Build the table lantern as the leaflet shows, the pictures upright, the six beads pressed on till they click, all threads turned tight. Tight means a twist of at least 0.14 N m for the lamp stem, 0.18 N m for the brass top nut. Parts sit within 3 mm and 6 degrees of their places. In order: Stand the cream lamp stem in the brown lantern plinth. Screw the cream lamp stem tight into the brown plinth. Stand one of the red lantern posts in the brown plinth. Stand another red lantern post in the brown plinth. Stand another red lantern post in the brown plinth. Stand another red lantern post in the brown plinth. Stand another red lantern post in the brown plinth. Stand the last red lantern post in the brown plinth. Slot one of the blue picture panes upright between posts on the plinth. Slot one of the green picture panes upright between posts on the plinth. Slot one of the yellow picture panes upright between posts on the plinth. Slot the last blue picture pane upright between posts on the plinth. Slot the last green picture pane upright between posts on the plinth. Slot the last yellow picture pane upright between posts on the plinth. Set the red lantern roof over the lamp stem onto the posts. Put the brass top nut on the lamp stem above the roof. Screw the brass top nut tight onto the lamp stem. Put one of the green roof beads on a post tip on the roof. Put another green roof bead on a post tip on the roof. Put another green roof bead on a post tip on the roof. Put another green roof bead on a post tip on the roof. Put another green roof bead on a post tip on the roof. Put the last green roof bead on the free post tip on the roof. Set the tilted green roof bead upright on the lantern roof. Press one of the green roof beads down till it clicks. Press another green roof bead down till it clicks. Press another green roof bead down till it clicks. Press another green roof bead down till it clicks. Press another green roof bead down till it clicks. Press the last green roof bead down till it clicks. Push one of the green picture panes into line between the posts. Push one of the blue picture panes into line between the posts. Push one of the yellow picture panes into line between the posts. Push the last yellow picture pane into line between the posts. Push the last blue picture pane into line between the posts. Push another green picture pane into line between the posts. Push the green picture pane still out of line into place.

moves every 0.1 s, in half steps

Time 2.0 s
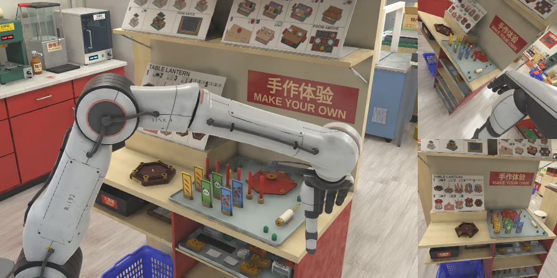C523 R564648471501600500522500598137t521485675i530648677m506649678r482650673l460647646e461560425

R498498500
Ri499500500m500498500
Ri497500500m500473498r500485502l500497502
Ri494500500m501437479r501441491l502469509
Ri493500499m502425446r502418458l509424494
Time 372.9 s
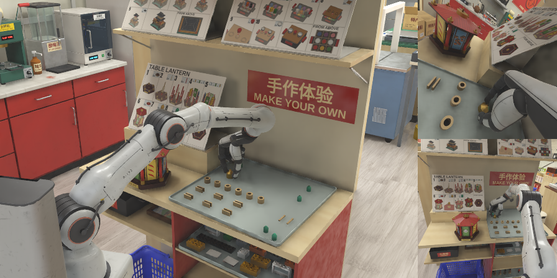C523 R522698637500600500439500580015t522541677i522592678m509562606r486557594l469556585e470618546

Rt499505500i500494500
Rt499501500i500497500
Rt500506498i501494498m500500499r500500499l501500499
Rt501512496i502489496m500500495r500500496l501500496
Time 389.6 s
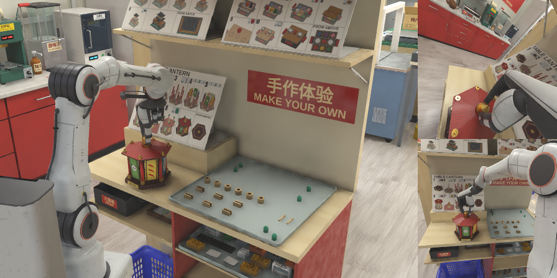C523 R442661635499600499473500596013t520541676i522587678m510564589r486561580l469559572e419575512

R497500495500550498500
R497500495500546498500
R496500497500544498500
R496500497500542498500
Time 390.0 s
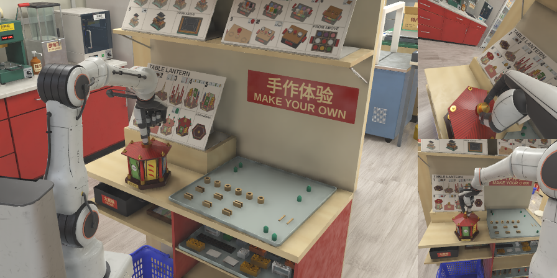C523 R442661635499600500509500600013t519541676i522587678m510564589r486561580l469559572e416574506

R498500498498542498500t505510498
R496500497498542498500
R496502497498540498500
R496502497498540498500
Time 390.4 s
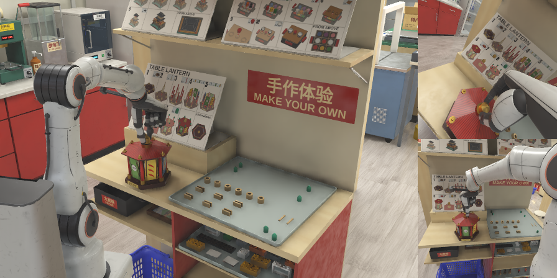C523 R443661635499600500540500592013t520542676i522588678m510564589r486561580l469559572e414574504

R496500497498542498500
R496500497498544498500
R496502497498546498500
R496502497498552498500
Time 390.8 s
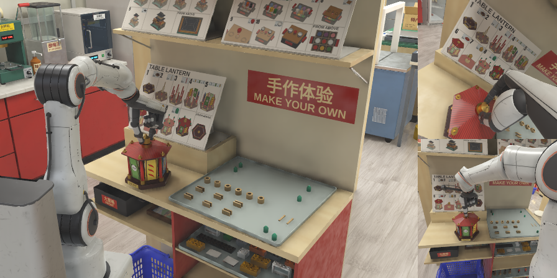C523 R442661635499600501567500574013t521542676i522588678m510564589r486561580l469559572e414574507

R498500500498560498500
R496500499498568498500
R496500499498574498500
R496500499496576499500
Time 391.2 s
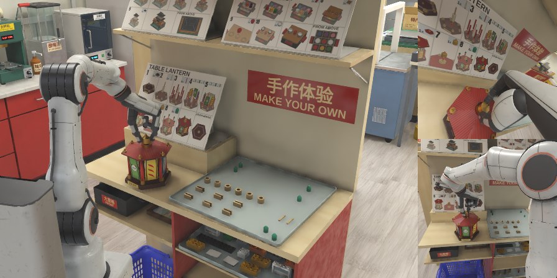C523 R443661635500600502595500531013t521542676i522588678m510564589r486561580l469559572e413576517

R496500499496576499500
R498502500496574499500
R496502501498570500500t502507498i501491497
R496500501498558500500t501503499i501497499
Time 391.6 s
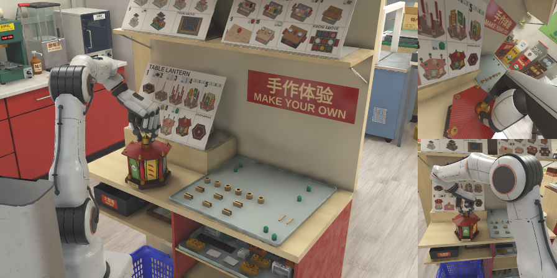C523 R442661635500600501597500476013t521542676i522589678m510564589r486561580l469559572e411583534

R498500500498544500500t500499500i500501500
R498500500498524502500t500498500
R498502498498508502500t500497500i499501500
R500500498t500497500
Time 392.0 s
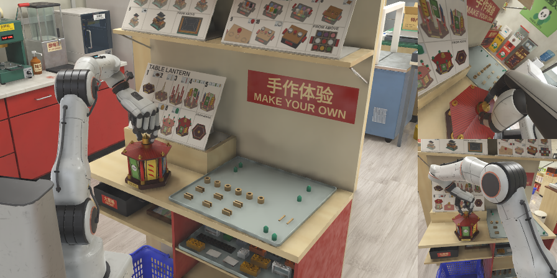C523 R442661635500600500590500456016t521541676i521592678m510564589r486561580l469559572e412587542

Rt500495500i500504499m500499502r500499501l500499501
R500498498t500498500i500504499m500497505r500499502l501497504
Rm500496507r500497509l500498504
R500498498500488500500t501500500m499499509r500498506l501498507
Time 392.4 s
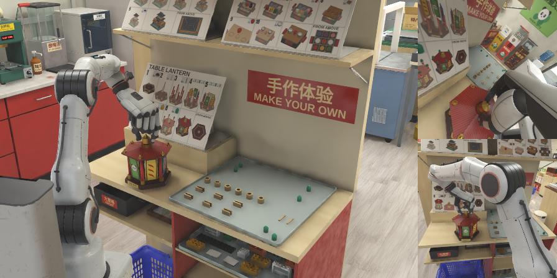C523 R442661635500600500590500457020t521537676i521596678m510561594r486559584l469557576e412587542

R503498496500472500500l501499506
R501496496500452500500m500500505r500500503l500500504
R500496498502436500500i500499500m500500503l500500503
R500496498502422500500m500500503r500500503
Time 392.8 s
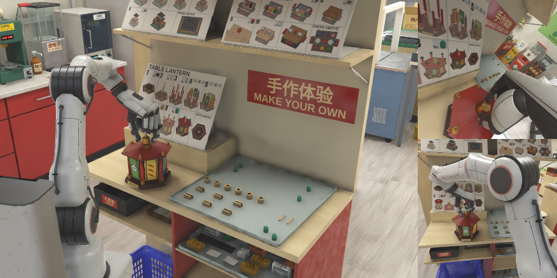C523 R442661635500600499599500489020t521537676i521597678m509560601r486558589l469556582e411581532

R501496496502414500500m500501503r500500503l501500502
R501496496502412502500r500500503l501500502
R501496496504412503500m500501502
R501496496504418503500r500499502
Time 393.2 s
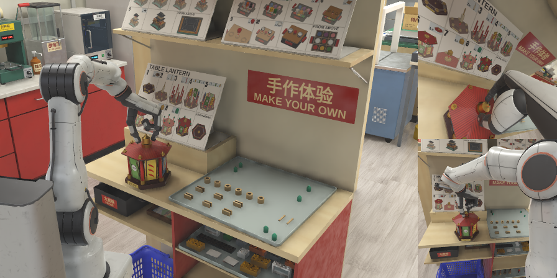C523 R442661635500600498585501553021t521537676i521597678m509561604r486558593l470556585e413575513

R501494496504424501500
R502496498504434501500
R502496498504444503500
R502496498504450503500
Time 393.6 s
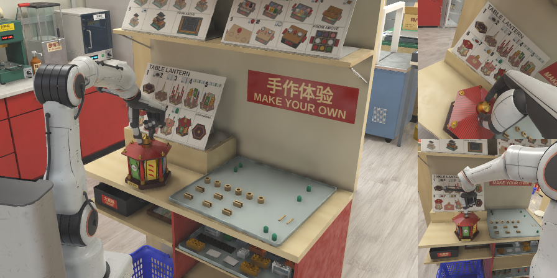C523 R442661635501600498548501588021t521537676i521597678m509561605r486557594l470556585e414574505

R502496498504452503500
R502498498502456502500
R502498500502456502500
R502498500502456502500
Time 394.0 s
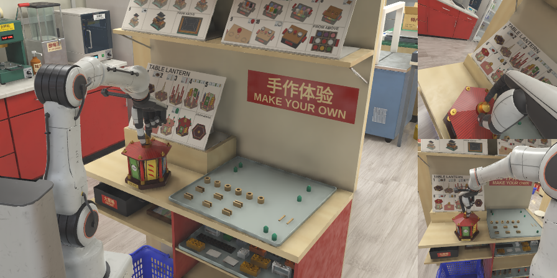C523 R442661635501600499514501599021t521537676i521597678m509561605r486557594l470556585e415574505

R502498500502454502500
R500498500501452504500
R500496500501448504500
R500496500502442502500
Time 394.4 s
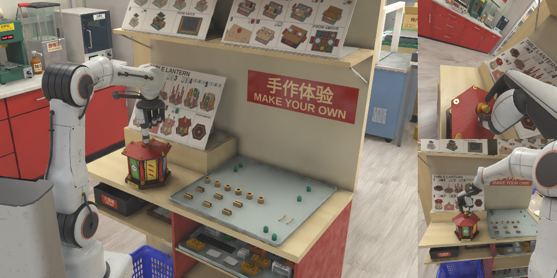C523 R442661635501600500477501597021t521537676i521597678m509561605r486557594l470556585e418575510

R500498500502438502500
R500498500499432504500
R502498498499422504500
R500500498499416504500
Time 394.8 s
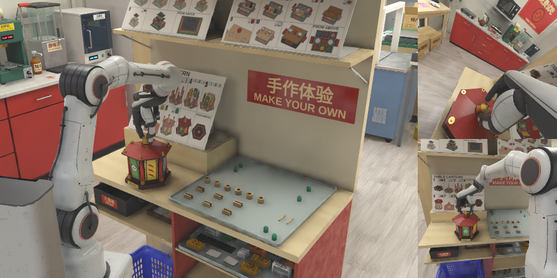C523 R442661635501600501431500573021t521537676i521597678m509561605r486557594l470556585e425579522

R500500500497416504500
R500500500497424504500
R500500500498440502500
R498498498498460502500
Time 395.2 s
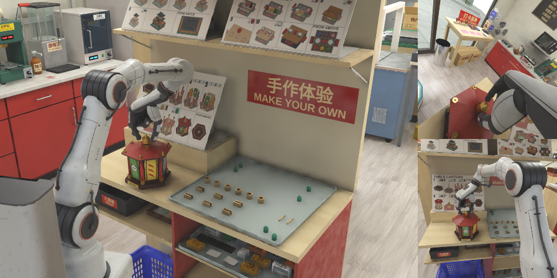C523 R442661636501600502403500524021t521537676i521597678m509561605r486557594l470556585e432587538

R498498498496482501500
hold
hold
Rt500503500i500497500
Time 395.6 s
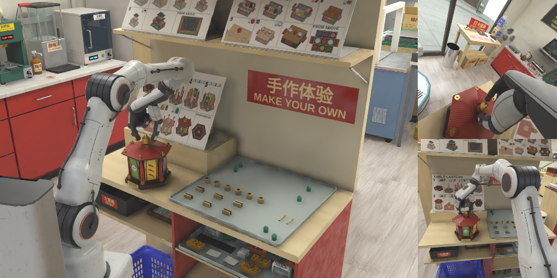C523 R442661635500600500401500516021t521537676i521597678m509561605r486557594l470556585e433589541

Rt500504500
Ri500496500
Rt500498500i500496500
Ri500496500
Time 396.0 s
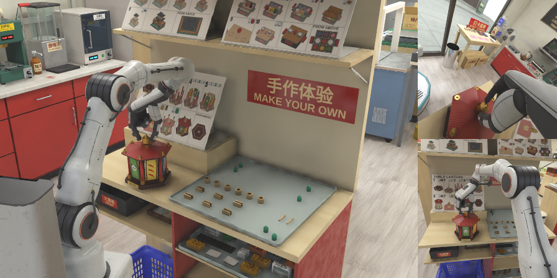C523 R442661635500600500401500517017t522539676i522593678m509561605r486557594l470556585e434590541

Ri500496500
Ri500496500
Ri500496500
Ri500496500
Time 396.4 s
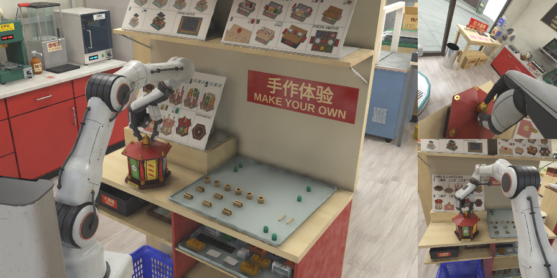C523 R442661635500600500401500517016t521537676i522588678m509561605r486557594l470556585e434590541

Rt500501500i500499499
Rt500505499i500496498m500500498r500501498l500500498
Rt500509498i501492497m500499495r500500496l501500496
Rt501510498i502490497m500500495r500500496
Rm500500495r500500496l501501496
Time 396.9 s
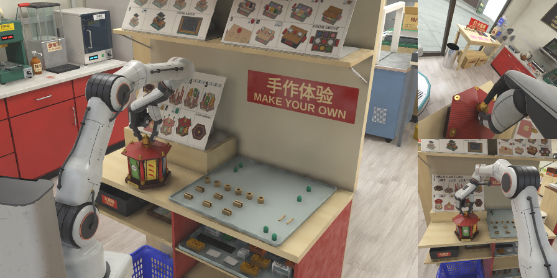C523 R442661635500600500401500517013t521540676i522587677m509561600r486557590l470556581e433590541

Rm500500495r500500496l501501496
Rm500500496r500500496
Rm500500496r499501496l500501497
Rm500500496r499501496l500500497
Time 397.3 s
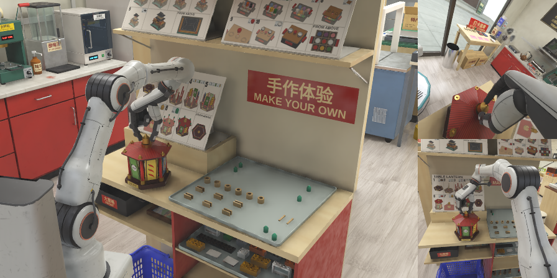C523 R442661635500600500401500517013t522541676i523587677m510562594r486557585l470558576e434590541

Rm500500496r500501496l500501497
R501498496500504500500m500501496r500501497l500501497
R501498496500516500500
R500498498500532500500m500502498r499502498l500501498
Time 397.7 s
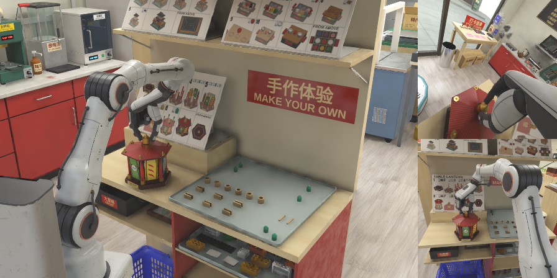C523 R442661635500600499403500525013t521541676i523587677m510563590r486558581l469559573e433588540

R501498496500550500500
R501498496502564498500
R501498496502572498500r500502499
R501498496502576498500
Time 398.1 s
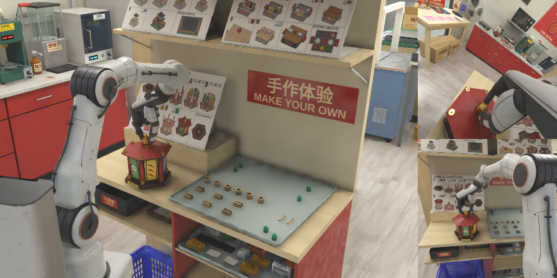C523 R442661635500600499427501568014t520541676i523587677m510564589r486560580l469559572e428581528

R499498496502578498500
R499498496502574498500
R499498494502570498500
R497500495502560498500t504508499
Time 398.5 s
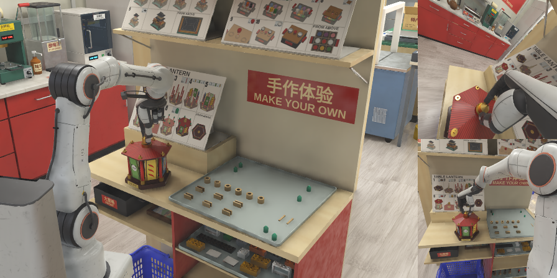C523 R443661635499600499472500596014t520541676i523587677m510564589r486561579l469559572e420576513

R497500495500554498500
R497500495500550498500
R497500495501546496500
R495500495501544496500
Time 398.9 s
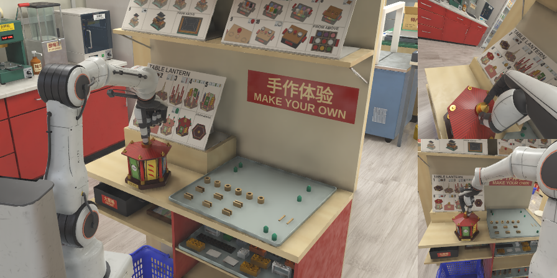C523 R443661635500600500508500600013t521541676i523587677m510564589r486561579l469559572e416574506

R495500495500542498500
R496500497500542498500
R496500497498542498500
R494500497498540498500
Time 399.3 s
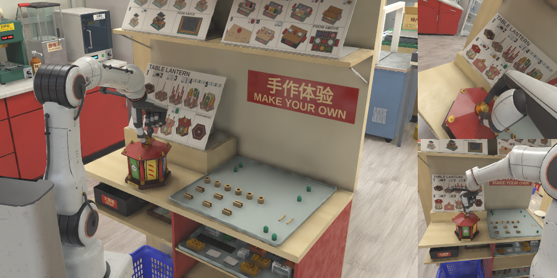C523 R443661635500600500539500592013t521541676i522588677m510564589r486561579l469559572e414574504

R494502497500540500500
R496500497500542500500
R496500497498544498500t505507498i501490498
R494500497498548498500
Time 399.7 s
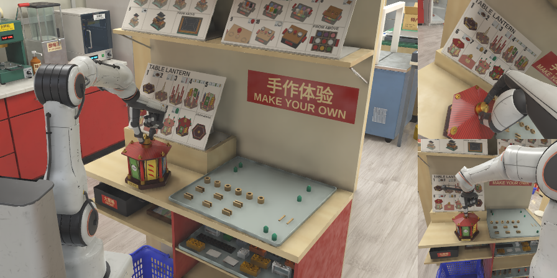C523 R443661635500600501567500574013t522542676i522588678m510564589r486561579l469559572e414574506

R494500499498556498500
R496502499498564498500
R496502499498572500500t502506499i501488497
R494500499498574500500
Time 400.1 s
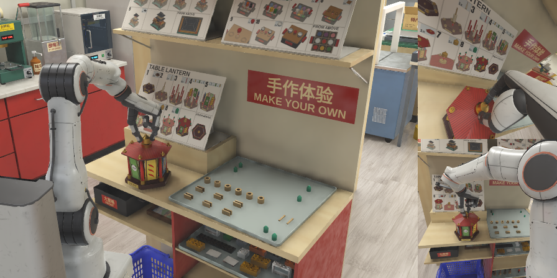C523 R443661634500600501595500533013t523542676i522588678m510564589r486561579l469559572e413576515

R494500501496576499500
R494502501496576499500
R496502501498572500500i502489497
R496502501498566500500t501504499i501493498
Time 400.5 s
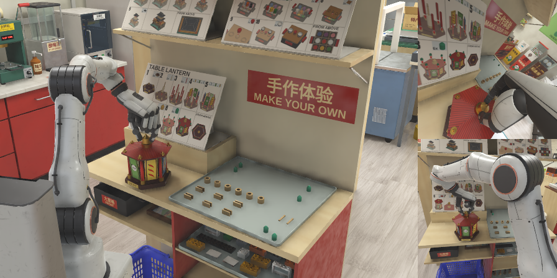C523 R442661634500600501597500478013t522542676i522588678m510564589r486561579l469559572e411581532

R496502501498552500500t500501500i500499500
R496502501498536502500t501499500i500501500
R496502499498518502500t501498500i500501500
R498502498t501497500i500501499
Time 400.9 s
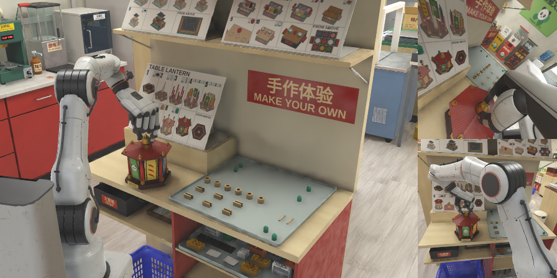C523 R442661635500600500590500456017t523540676i521592679m510564589r486561579l469559572e412587542

Rt500497500i500501499
Rt500497500i500502499
R500498498500494500500t500499500
R500498498500482500500
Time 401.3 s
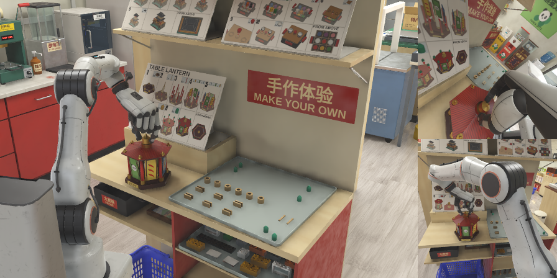C523 R442661635500600500592500460020t522538676i521594678m510564589r486561579l469559572e411586541

R501498496500466500500i500502500m500499502r500499502l500499502
R501498496500446500500t499500500m500499508
R502498498502430500500m499497510r500497508l500497507
R500498498502418502500m499497507r500498506l501498505
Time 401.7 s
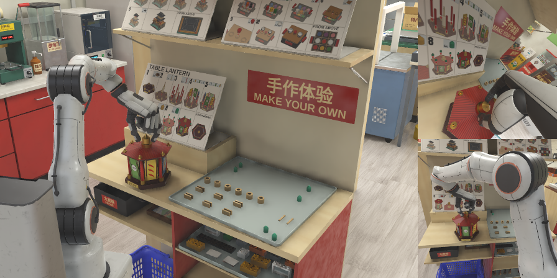C523 R442661635500600499600500503020t522538676i522596678m509561598r486558585l469556577e411581530

R501496496502412502500m500498505l502497505
R500496498504412503500m500500503r500500503l502498504
R501498496504412501500m500500503
R501498496504420501500m500501503r500500503l500500502
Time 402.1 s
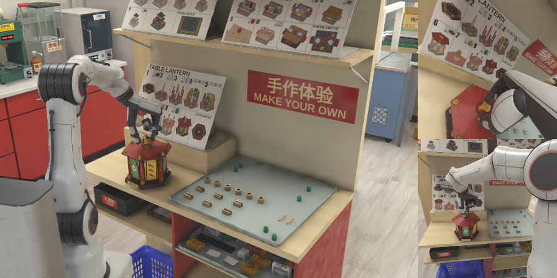C523 R442662635500600498576501564020t522537676i522596678m509560602r486558590l470554582e413575512

R502496498504428503500r500500503l500501502
R502496498504438503500m500501502r500500503
R502496498504446503500m499501502l500501502
R502496498504452503500m499501502r500499502
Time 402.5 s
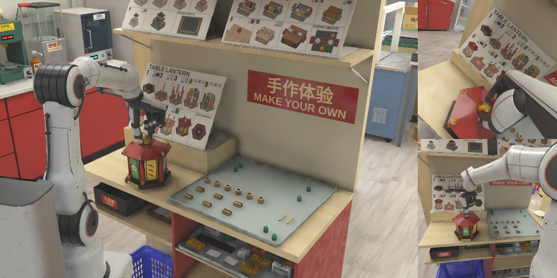C523 R442661635501600499540501592020t522537676i522596678m509561604r486558593l470555584e414574505

R502498498504456503500
R500498498502456502500m500501501
R500498498502456502500
R502498500502454502500
